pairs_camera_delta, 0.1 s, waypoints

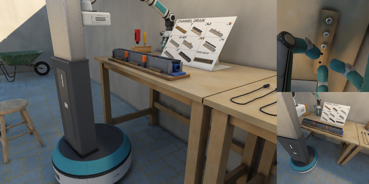R 269 -396 1635, 1 94 34, 96 9 -26, 22, tips 0 -19 132, 111 -36 131, 11 16 133, -11 15 133, -113 -36 129. Base. Camera 1100, -1 -94 -34

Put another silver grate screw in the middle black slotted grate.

position x=+0 y=+32 z=+12 rotation rx=-0.2 ry=+0.4 rz=-0.1 grip=-1 thumb thumb_x=+0 thumb_y=+0 thumb_z=+0 index index_x=+2 index_y=-1 index_z=-2 middle middle_x=+0 middle_y=+0 middle_z=+0 ring ring_x=+0 ring_y=+0 ring_z=+0 little little_x=+0 little_y=+0 little_z=+0 | base forward=+0 left=+0 turn_left=+0.0
